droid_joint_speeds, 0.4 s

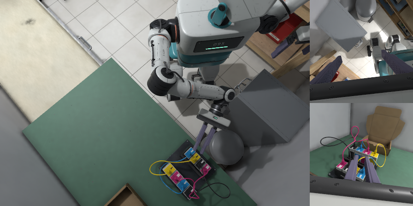R joints 116 10 -118 108 -129 105 126, 576 -144 151, 80 -51 -30, -54 -84 0, 20. L joints 23 132 20 123 -31 99 -142, 226 297 245, 0 0 -100, 0 -100 0, 128. Torso joints 232. Base. Camera 582 -334 1038, -25 3 -97, 12 99 0

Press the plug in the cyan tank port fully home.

[-0.04, 0.12, -0.01, -0.49, -0.02, -0.34, -0.39, 0.84, 0.00, 0.00, 0.00, 0.00, 0.00, 0.00, 0.00, 0.00, 0.000, 0.000, 0.000, 0.000]
